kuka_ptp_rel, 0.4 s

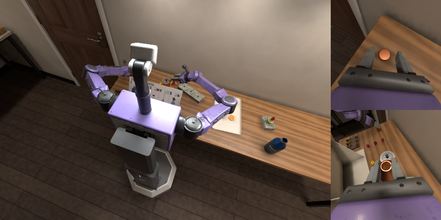R joints 84 40 81 90 119 36 -62, 577 -9 206, 20 81 -56, 97 -25 0, 31. L joints 85 58 57 81 24 39 78, 638 451 53, 65 24 -72, 34 -94 0, 59. Torso joints 834. Base. Camera -336 -223 1204, 51 15 -85, 33 -94 3

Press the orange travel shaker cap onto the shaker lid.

R: PTP_REL {A1 -1.11, A2 -9.74, A3 0.13, A4 -7.98, A5 -0.91, A6 -1.71, A7 2.76}
R: GRIP(21.0)
L: PTP_REL {A1 -2.18, A2 -2.00, A3 0.35, A4 -3.35, A5 -0.38, A6 -1.84, A7 1.83}
